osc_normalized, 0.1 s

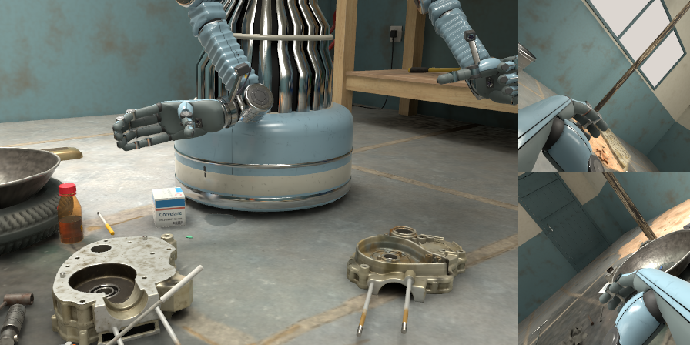R 249 -399 244, 75 -61 -23, -63 -77 -1, 108, tips 16 23 126, 25 155 127, 7 155 127, -11 156 122, -28 156 103. L 603 22 353, -17 -98 -10, -97 18 -15, 108, tips 16 -23 126, 25 -155 127, 7 -155 127, -11 -156 122, -28 -156 103. Camera 1144 -736 418, -82 52 -26, 53 85 1

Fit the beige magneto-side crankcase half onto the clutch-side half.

[0.001, 0.000, -0.008, 0.000, 0.000, 0.000, -1.00, 0.000, 0.000, 0.000, 0.000, 0.000, 0.000, 0.000, 0.000, 0.000, 0.000, 0.000, 0.000, 0.000, 0.000, 0.000, 0.000, 0.000, -0.012, 0.000, 0.000, 0.000, -1.00, 0.000, 0.000, 0.000, 0.000, 0.000, 0.000, 0.000, 0.000, 0.000, 0.000, 0.000, 0.000, 0.000, 0.000, 0.000]
